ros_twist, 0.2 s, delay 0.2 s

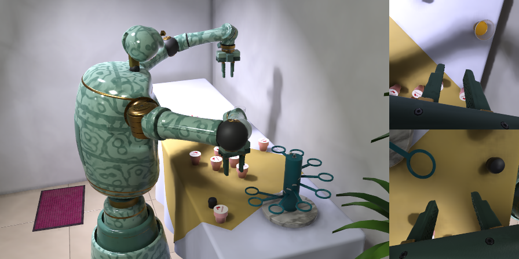R 409 -209 125, -1 0 -100, -99 -14 1, 52. L 595 382 306, 0 -1 -100, 100 -9 0, 30. Base. Camera -75 -1459 928, 23 87 -43, 96 -27 -2

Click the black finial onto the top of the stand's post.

right_twist: {linear: {x: -0.028, y: 0.011, z: -0.041}, angular: {x: 0.01, y: -0.01, z: 0.02}}
right_gripper: {position: 0.052}
left_twist: {linear: {x: 0.000, y: 0.000, z: 0.000}, angular: {x: 0.00, y: 0.00, z: 0.00}}
left_gripper: {position: 0.030}
cmd_vel: {linear: {x: 0.000, y: 0.000}, angular: {z: 0.00}}
